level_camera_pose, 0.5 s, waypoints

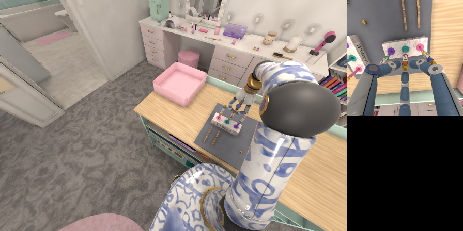R 354 526 394, 1 100 0, -30 1 95, 22, tips 0 -19 146, 17 9 146, -17 10 147. Base. Camera 716, 0 83 56, 100 0 0
R589631348501600500470501595022t500500500i500500500m500500500 B500500500

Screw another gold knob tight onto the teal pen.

R588632349501600500400501509022i499500500
